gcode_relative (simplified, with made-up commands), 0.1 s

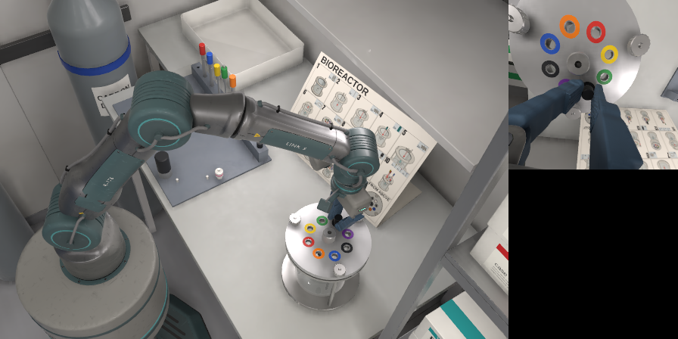R 381 -473 211, 3 6 -100, 47 88 7, 17. Base. Camera -248 -668 1223, 50 34 -80, 56 -83 0

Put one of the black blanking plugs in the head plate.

G91 G1 X0.1 Y0.0 Z-0.9 A0.0 B0.0 C0.0 S8.7
